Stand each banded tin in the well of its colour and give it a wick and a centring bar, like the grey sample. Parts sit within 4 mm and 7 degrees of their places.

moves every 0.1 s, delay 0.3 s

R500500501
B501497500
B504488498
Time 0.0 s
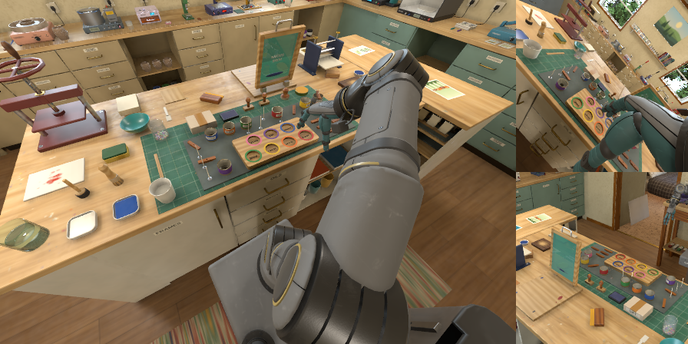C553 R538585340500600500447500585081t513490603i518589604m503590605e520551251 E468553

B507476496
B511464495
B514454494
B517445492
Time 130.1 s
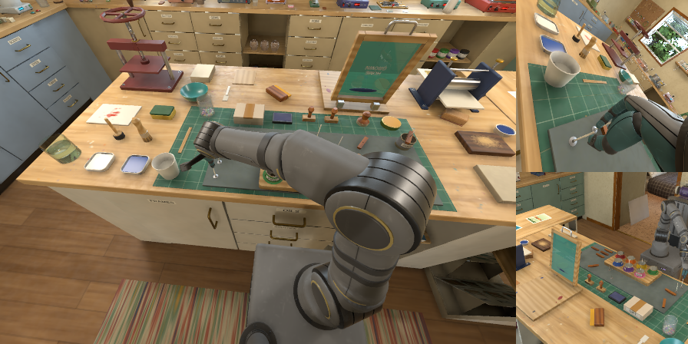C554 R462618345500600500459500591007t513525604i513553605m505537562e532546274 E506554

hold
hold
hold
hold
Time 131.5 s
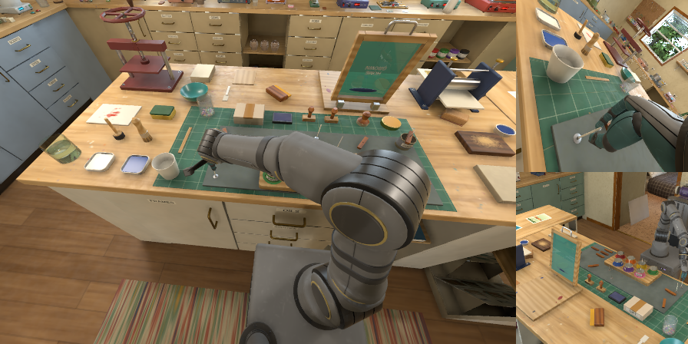C554 R462622345500600500459500591002t513529604i513550605m505537562e532546275 E506554

Rt500503500
Rt500501499i500499499
Ri500499499m500500499
hold
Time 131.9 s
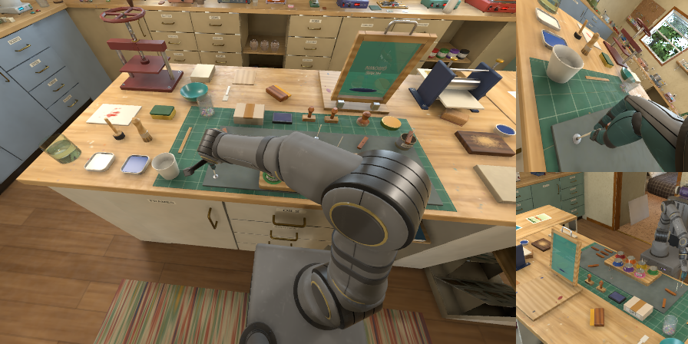C554 R462622345500600500459500591000t513533605i514546606m505537562e532546275 E506554

hold
hold
R503492500
R507484500
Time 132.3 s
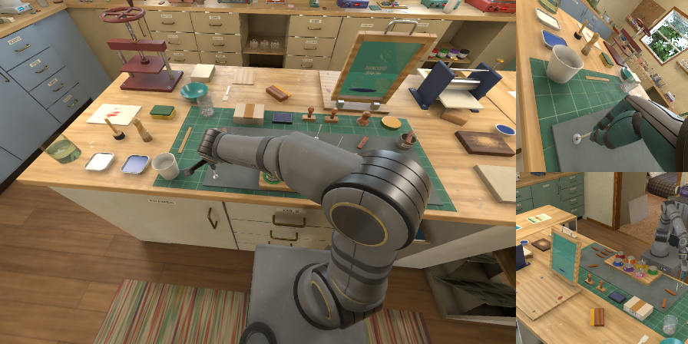C554 R462622345500600500459500591000t513531605i514544606m505537562e532546275 E506554

R517475500
R530471499
R543471498
R552472497500500499500
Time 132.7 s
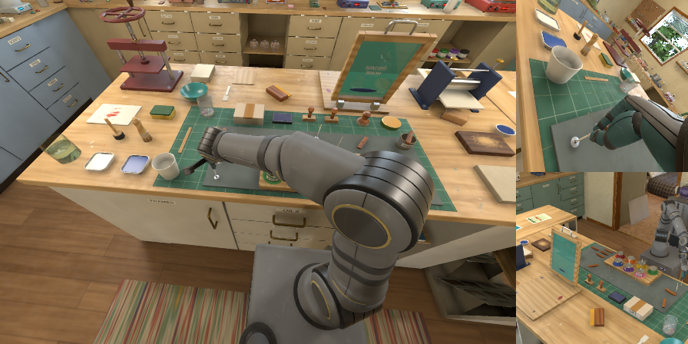C554 R463620345500600500459500591000t512531605i514543605m505537561e532546274 E506554

R557476497
R559479497501500499500
R561484497501500499500
R561488497
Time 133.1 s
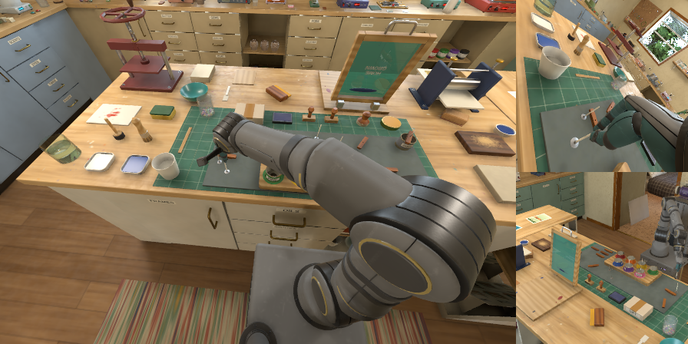C554 R476610344500600501459499591000t512531605i514543605m505537561e537543262 E506554

R560495498500500498500
R555502498
R542513498
R527522499500500499500
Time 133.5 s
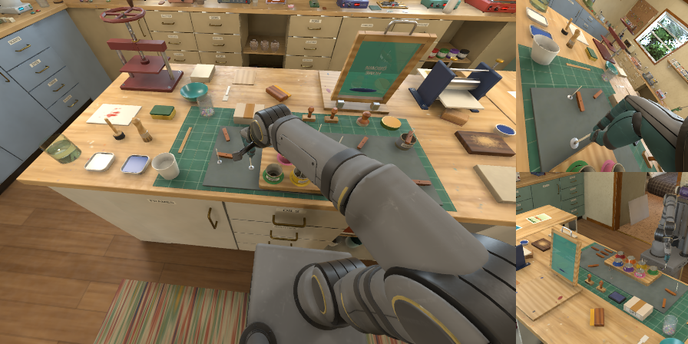C554 R496604343501600502459499591000t512531605i514543605m505537561e541543249 E506554

R513524500
R505520501
R501512501
hold
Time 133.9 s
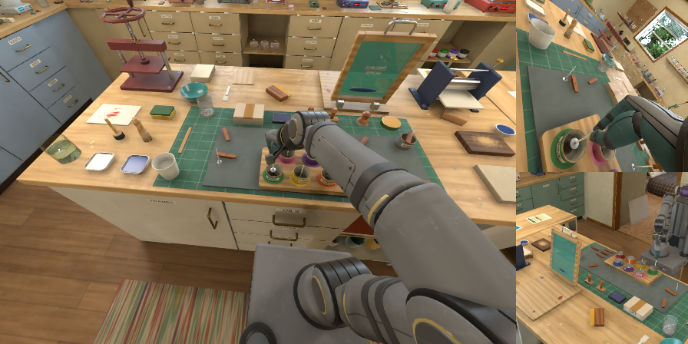C554 R512607342502600502459499591000t512531605i514543605m505537561e544544245 E506554

hold
hold
hold
hold
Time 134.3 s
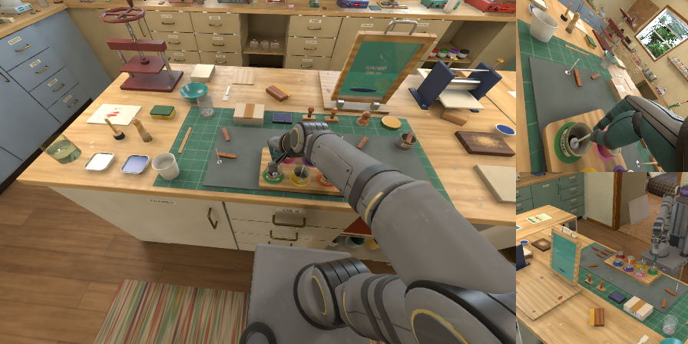C554 R513613342503600502459499591000t512531605i514543605m505537561e544544246 E506554

hold
R500500501
hold
hold
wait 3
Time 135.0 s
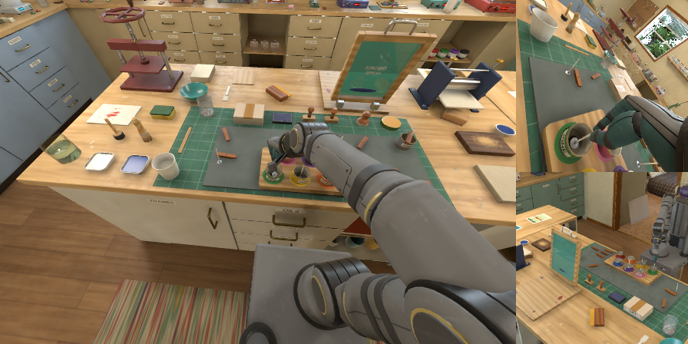C554 R512613342503600502459499591000t512531605i514543605m505537561e544544246 E506554

hold
R501499500505500502500
R502500499509500504500
R502502498510500505500
R502505499508500504500
R501508500
R501510501502500501500
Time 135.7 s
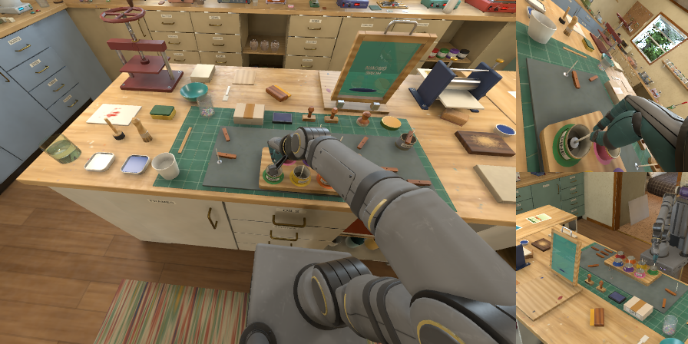C554 R513613342500600508459492591000t512531605i514543605m505537561e544544244 E506554

R501510501
R501509501
R501507501
R500505500
